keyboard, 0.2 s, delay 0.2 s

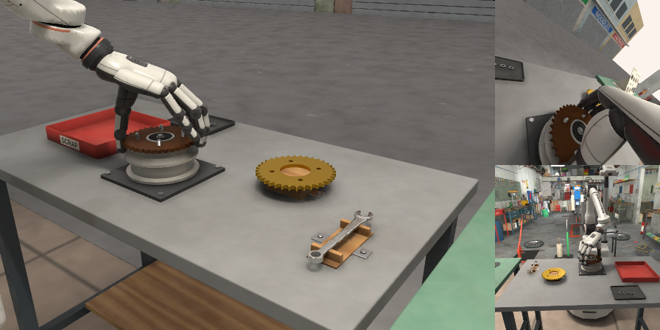R -175 335 925, 11 99 1, 99 -11 9, 136, tips 22 -16 174, 30 144 178, 5 144 178, -18 139 173, -39 135 152. Base. Camera 409, -1 39 92, 100 1 0

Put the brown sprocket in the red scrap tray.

> a1 r3 x12 thumb -1 -1 0 index 0 -1 1 middle 1 -1 0
